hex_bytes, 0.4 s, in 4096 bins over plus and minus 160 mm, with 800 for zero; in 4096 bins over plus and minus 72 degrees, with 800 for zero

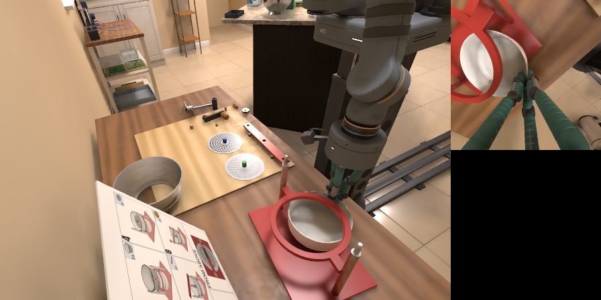R 223 486 377, -7 100 -6, -29 4 95, 7. Camera 533, -5 63 77, 100 7 0

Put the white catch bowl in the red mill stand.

7FE802806800800800C79
